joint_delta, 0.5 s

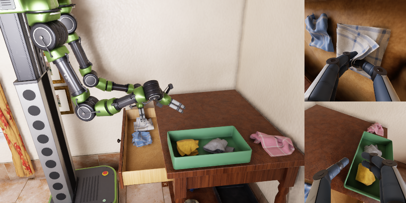R joints 18 12 102 50 -95 45, 651 -270 977, 76 9 -64, 29 -93 21, 30, tips 0 -24 146, 12 23 147, -12 23 147. L joints 4 6 68 -12 -70 -89, 491 206 661, 6 -47 -88, 2 88 -47, 0, tips 0 4 145, 12 -2 146, -12 -5 147. Torso joints 651. Base. Camera 372 -1309 1542, 12 89 -43, 99 -16 -5

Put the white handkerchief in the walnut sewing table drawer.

R500500500500500500501t500500500i500500500m500500500 L491505481468506520500t500470479i500524486m500528485 B500500500
